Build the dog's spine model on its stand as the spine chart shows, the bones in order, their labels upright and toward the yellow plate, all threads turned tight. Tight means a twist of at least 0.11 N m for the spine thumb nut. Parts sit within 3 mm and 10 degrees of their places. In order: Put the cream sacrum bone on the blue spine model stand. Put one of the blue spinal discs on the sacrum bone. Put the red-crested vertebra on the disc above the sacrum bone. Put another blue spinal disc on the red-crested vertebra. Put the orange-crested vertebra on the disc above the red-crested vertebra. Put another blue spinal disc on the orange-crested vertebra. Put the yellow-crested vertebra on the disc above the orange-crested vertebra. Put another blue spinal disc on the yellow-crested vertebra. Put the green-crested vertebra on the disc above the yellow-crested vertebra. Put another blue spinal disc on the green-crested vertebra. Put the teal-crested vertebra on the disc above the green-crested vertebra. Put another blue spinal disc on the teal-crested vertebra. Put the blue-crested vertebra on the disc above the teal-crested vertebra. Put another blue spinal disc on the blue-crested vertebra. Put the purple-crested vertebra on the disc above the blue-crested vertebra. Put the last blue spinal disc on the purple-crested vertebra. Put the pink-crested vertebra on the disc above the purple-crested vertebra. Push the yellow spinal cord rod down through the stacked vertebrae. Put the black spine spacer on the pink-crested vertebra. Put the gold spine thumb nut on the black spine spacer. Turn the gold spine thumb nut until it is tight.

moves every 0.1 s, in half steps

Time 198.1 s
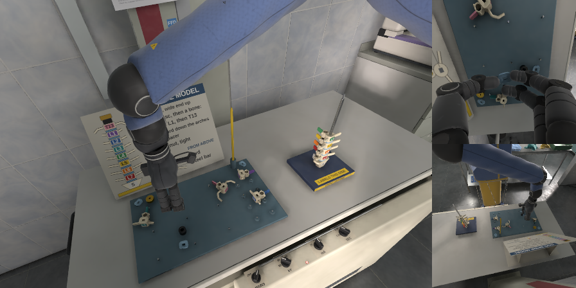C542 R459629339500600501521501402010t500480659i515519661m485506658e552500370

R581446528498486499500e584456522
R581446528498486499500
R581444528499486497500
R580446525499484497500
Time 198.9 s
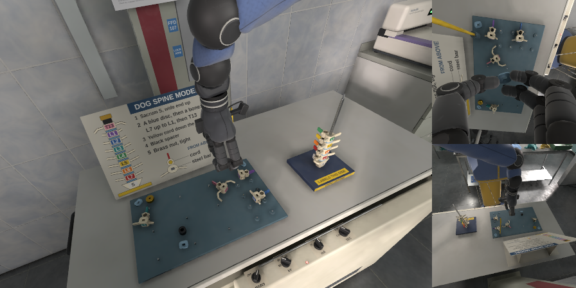C542 R494606351499600501544501410010t500480659i515519661m485506658e592482374

R580444525499480497500e594466493
R579444527499478497500e595470492
R579444527499478497500e595472487
R580442525499476497500e597474487
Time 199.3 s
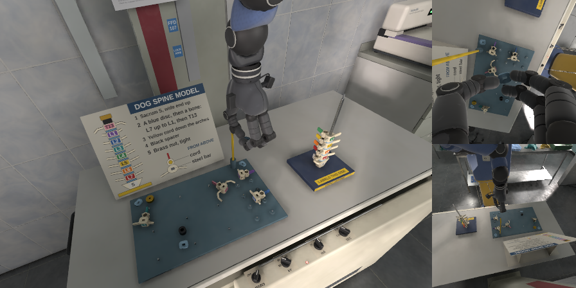C542 R511594358499600500558501419010t500480659i515519661m485506658e613475372

R581444523499476497500e595478483
R580446525499474497500e594480480
R580448525500472500500e594482476
R582450526501470498500
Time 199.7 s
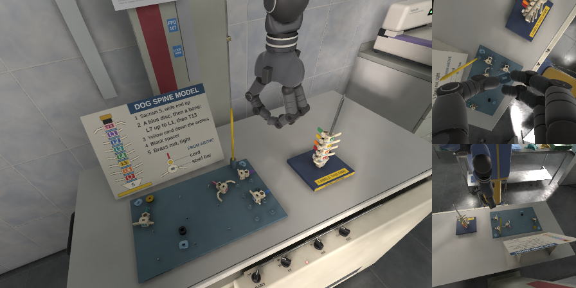C542 R529583363499600500573501432010t500480659i515519661m485506658e634470367

R586454526499468497500
R586456526499466497500
R588462527501462498500e591498469
R588466527501460498500e588500467
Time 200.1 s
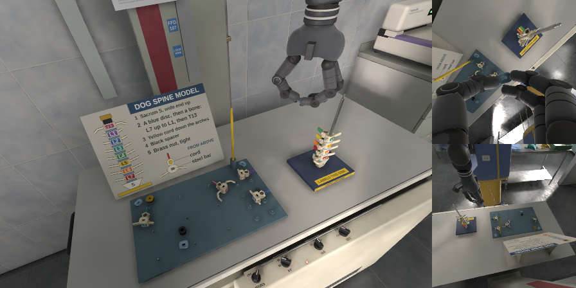C542 R548575370499600500589501454010t500480659i515519661m485506658e654469361

R593472527499458497500e589510470
R591482526499456497500e584512470
R592492529501454498500e578496457
R584500527501456498500e568498458
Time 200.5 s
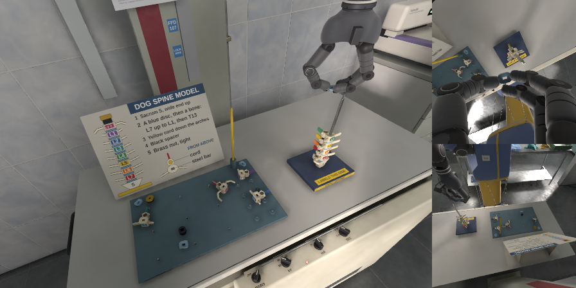C542 R568572376499600499599501485010t500480659i515519661m485506658e673470353

R567508520501464498500e553512475
R548514513501472498500
R527514509501482498500
R514510503501490498500
